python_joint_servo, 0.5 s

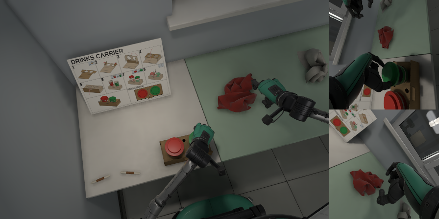R joints 59 67 -60 123 35 -61 45, 528 -221 217, 27 -10 -96, 94 24 24, 31, tips 16 15 107, 16 78 108, 6 43 74, -10 40 66, -21 39 60. L joints 28 31 -43 125 23 -77 -3, 444 50 136, 28 19 -94, -61 79 -2, 34, tips 15 -14 124, 16 -79 126, 6 -45 63, -10 -43 56, -22 -42 51. Torso joints 277. Base. Camera 189 211 1035, 42 -6 -90, -25 -97 -5
right.servo_j([1.022, 1.170, -1.046, 2.145, 0.613, -1.057, 0.788])
right.gripper.move(0.031)
right.move_thumb(0.016, 0.015, 0.107)
right.move_index(0.016, 0.078, 0.108)
right.move_middle(0.006, 0.043, 0.074)
right.move_ring(-0.010, 0.040, 0.066)
right.move_little(-0.021, 0.039, 0.060)
left.servo_j([0.489, 0.547, -0.747, 2.177, 0.396, -1.340, -0.052])
left.gripper.move(0.034)
left.move_thumb(0.015, -0.014, 0.124)
left.move_index(0.016, -0.079, 0.126)
left.move_middle(0.006, -0.045, 0.063)
left.move_ring(-0.010, -0.043, 0.056)
left.move_little(-0.022, -0.042, 0.051)
torso.move(0.277)
base.move(0.000, 0.000, 0.000)

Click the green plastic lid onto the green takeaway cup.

right.gripper.move(0.030)
left.servo_j([0.454, 0.560, -0.759, 2.149, 0.370, -1.278, -0.056])
left.gripper.move(0.018)
left.move_thumb(0.015, -0.028, 0.122)
left.move_index(0.017, -0.063, 0.123)
left.move_ring(-0.011, -0.043, 0.055)
left.move_little(-0.021, -0.041, 0.051)
